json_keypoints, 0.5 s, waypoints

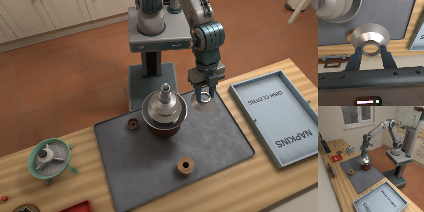R 653 151 315, 29 9 -95, -29 96 0, 41. Camera 1014 -48 929, -48 5 -88, 9 100 0
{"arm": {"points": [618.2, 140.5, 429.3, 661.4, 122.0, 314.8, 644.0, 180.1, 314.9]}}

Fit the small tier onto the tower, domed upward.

{"arm": {"points": [581.5, 48.6, 491.3, 623.1, 37.0, 376.7, 607.4, 83.7, 376.9]}}
